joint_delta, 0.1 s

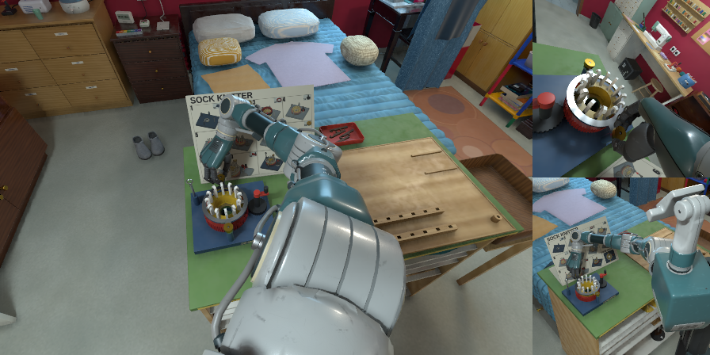R joints 12 58 1 52 93 -90 -105, 400 -535 95, 1 0 -100, 33 94 0, 17, tips 14 31 124, 24 62 125, 7 64 125, -10 40 61, -21 40 55. Torso joints 804. Base. Head -70 50. Camera 79 -79 740, 22 -60 -77, -94 -34 0

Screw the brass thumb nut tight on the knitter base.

R388500584586521600649485t503527489i497487495m499486494r500500497l500500498
